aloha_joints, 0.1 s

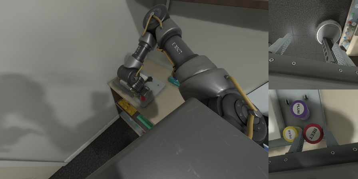R joints 108 20 -137 132 -74 -11 94, 405 -326 106, 9 -43 -90, -98 -20 0, 49. L joints 163 -14 128 139 28 38 148, 306 391 368, 0 0 -100, 0 -100 0, 110. Torso joints 792. Base. Head -34 50. Camera 115 -44 633, 53 -36 -77, -56 -83 0
[2.853, -0.242, 2.230, 2.422, 0.483, 0.668, 2.577, 1.00, 1.893, 0.352, -2.386, 2.299, -1.297, -0.186, 1.634, 0.44, 0.792, 0.000, 0.000, 0.000, -0.598, 0.872]

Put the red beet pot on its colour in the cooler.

[2.854, -0.246, 2.233, 2.421, 0.485, 0.670, 2.583, 1.00, 2.006, 0.400, -2.370, 2.302, -1.302, -0.085, 1.546, 0.41, 0.791, 0.000, 0.000, 0.000, -0.597, 0.872]
